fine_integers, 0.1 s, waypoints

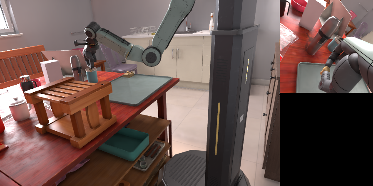R 634 259 201, 2 -1 -100, 94 -34 3, 5, tips 22 38 128, 24 70 130, 8 54 76, -13 51 67. Base. Camera -409 901 469, 66 -66 -36, -73 -68 -9
63424,25910,20118,25494,17961,171,450,2242,3847,12835,2435,6994,13020,809,5420,7605,-1333,5145,6710,0,0,0

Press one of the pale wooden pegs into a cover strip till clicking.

60890,32690,22424,25164,18471,175,31,2321,4356,12677,2543,6415,12725,811,5344,7572,-1328,5064,6776,2,0,1
